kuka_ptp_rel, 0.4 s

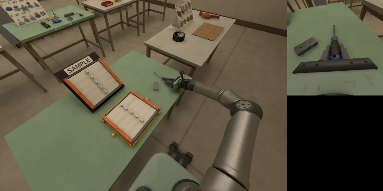R joints 2 80 51 72 34 22 68, 628 466 17, 10 89 -45, 99 -11 0, 33. Torso joints 529. Base. Camera -11 197 711, 45 38 -81, 64 -77 0

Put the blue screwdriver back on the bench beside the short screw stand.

PTP_REL {A1 0.20, A2 0.45, A3 0.47, A4 0.09, A5 0.03, A6 -0.32, A7 -0.59}
GRIP(72.7)
